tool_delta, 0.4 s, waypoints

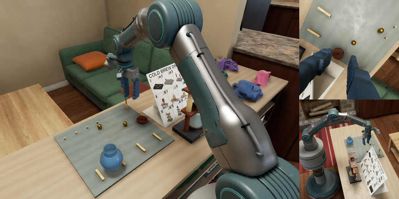R -106 507 793, 0 100 0, -85 1 52, 38. Base. Camera 713, 0 56 83, 100 0 0

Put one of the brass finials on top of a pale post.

R519533651499500500500 B500500500
